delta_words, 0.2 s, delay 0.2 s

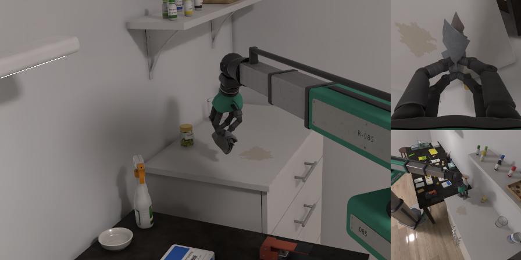R 58 603 1640, -13 94 33, -93 0 -38, 1, tips 18 -7 144, 18 10 144, -18 6 147, -18 -3 146. Camera 1579, -2 34 94, 100 6 0

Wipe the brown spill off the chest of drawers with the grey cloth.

R up 6 tipaway 0 close 1t500526484i500463474m500456465r500542466
